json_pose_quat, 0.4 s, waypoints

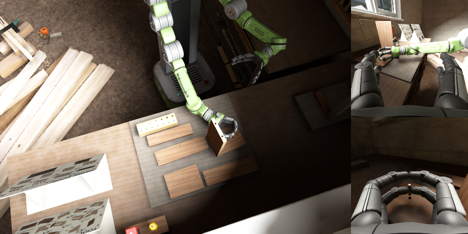R 774 -107 899, 90 43 -6, 43 -90 0, 0, tips 18 -8 130, 18 5 130, -18 9 131, -18 -9 131. L 513 80 990, 24 -97 -4, -97 -24 -2, 126, tips 18 74 147, 18 -73 147, -18 -74 147, -18 74 146. Base. Camera 1058 -541 2208, -35 15 -92, 43 90 -2
{"right": {"position": [0.774, -0.107, 0.899], "rotation": [0.151, -0.710, -0.161, -0.668], "gripper": 0.000, "thumb": [0.018, -0.008, 0.130], "index": [0.018, 0.005, 0.130], "middle": [-0.018, 0.009, 0.131], "ring": [-0.018, -0.009, 0.131]}, "left": {"position": [0.513, 0.080, 0.990], "rotation": [0.420, 0.564, -0.450, 0.550], "gripper": 0.126, "thumb": [0.018, 0.074, 0.147], "index": [0.018, -0.073, 0.147], "middle": [-0.018, -0.074, 0.147], "ring": [-0.018, 0.074, 0.146]}, "base": [0.000, 0.000, 0.000]}

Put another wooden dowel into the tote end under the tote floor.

{"right": {"position": [0.775, -0.107, 0.891], "rotation": [0.156, -0.711, -0.164, -0.666], "thumb": [0.018, -0.007, 0.129], "index": [0.018, 0.003, 0.129], "middle": [-0.018, 0.005, 0.128], "ring": [-0.018, -0.006, 0.129]}, "left": {"position": [0.514, 0.080, 0.990], "rotation": [0.421, 0.565, -0.450, 0.549], "middle": [-0.018, -0.073, 0.147]}}
